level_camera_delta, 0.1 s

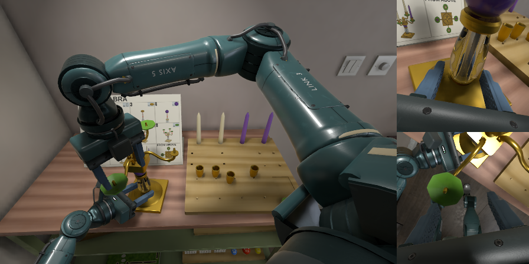R -163 303 254, 0 100 3, 66 -2 75, 72. L -187 523 361, 58 33 75, 79 0 -61, 54. Base. Head -35 37. Camera 567, 0 61 80, 100 0 0

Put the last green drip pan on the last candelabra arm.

R544497529500499500500 L500506499498500501499 B500500500
